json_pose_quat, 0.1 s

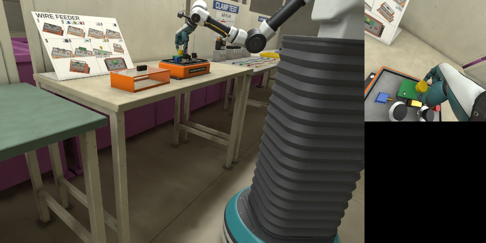R 541 -438 978, -1 0 -100, 61 -80 0, 21, tips 16 22 125, 16 72 125, 7 44 65, -10 41 58, -22 41 53. Base. Camera 588 855 1089, -5 -92 -38, -100 4 6
{"arm": {"position": [0.541, -0.438, 0.978], "rotation": [0.001, -0.947, -0.320, 0.004], "gripper": 0.021, "thumb": [0.016, 0.022, 0.125], "index": [0.016, 0.072, 0.125], "middle": [0.007, 0.044, 0.065], "ring": [-0.010, 0.041, 0.058], "little": [-0.022, 0.041, 0.053]}, "base": [0.000, 0.000, 0.000]}

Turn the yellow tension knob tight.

{"arm": {"position": [0.542, -0.437, 0.979], "rotation": [0.000, -0.832, -0.554, 0.000], "gripper": 0.022, "thumb": [0.015, 0.021, 0.125], "index": [0.015, 0.072, 0.125], "middle": [0.007, 0.044, 0.071], "ring": [-0.010, 0.041, 0.063], "little": [-0.021, 0.038, 0.057]}}
